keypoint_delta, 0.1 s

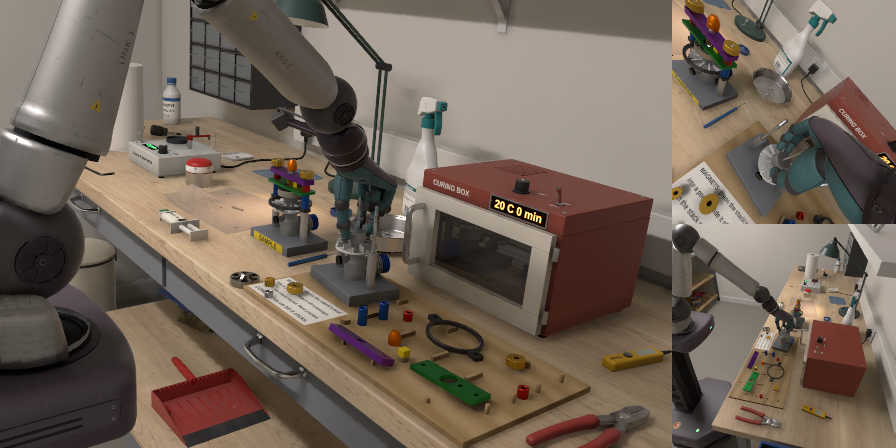R 54 349 1052, 0 100 0, 58 0 81, 28, tips 17 27 124, 24 68 125, 6 72 125, -10 42 57, -22 41 52. Base. Camera 456, 2 31 95, 100 -7 0

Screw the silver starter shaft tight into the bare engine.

R500500500497500496502500504t500497500i500503501m500499500r500498504l501499503 B500500500
